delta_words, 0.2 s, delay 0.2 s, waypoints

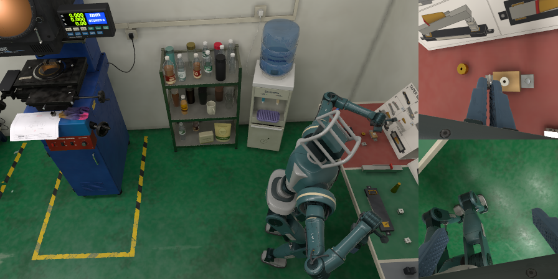R 629 1442 576, 0 100 1, -45 1 -90, 110. L 1041 1560 1368, 40 82 41, -19 51 -84, 6. Base. Camera 1654, -3 77 64, 100 3 0

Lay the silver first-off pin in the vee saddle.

R up 1 L left 60 up 1 away 11 tipnear 9 ccw 3 tipright 11 close 5 B500500500
